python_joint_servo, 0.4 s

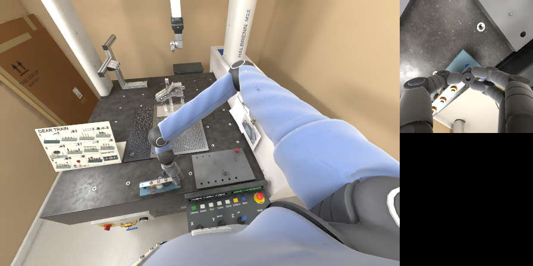R joints 84 15 -117 117 -67 -18 -25, 513 25 65, 0 0 -100, -82 -57 0, 14, tips 0 -19 157, 15 19 159, -15 18 159. Torso joints 922. Base. Camera 133 -26 873, 63 -19 -75, -28 -96 0
arm.servo_j([1.467, 0.268, -2.037, 2.048, -1.170, -0.315, -0.437])
arm.gripper.move(0.014)
arm.move_thumb(0.000, -0.019, 0.157)
arm.move_index(0.015, 0.019, 0.159)
arm.move_middle(-0.015, 0.018, 0.159)
torso.move(0.922)
base.move(0.000, 0.000, 0.000)

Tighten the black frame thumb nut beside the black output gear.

arm.servo_j([1.414, 0.298, -1.969, 2.047, -1.235, -0.338, 0.341])
arm.gripper.move(0.000)
arm.move_thumb(0.000, -0.015, 0.155)
arm.move_index(0.015, 0.015, 0.158)
arm.move_middle(-0.015, 0.014, 0.157)
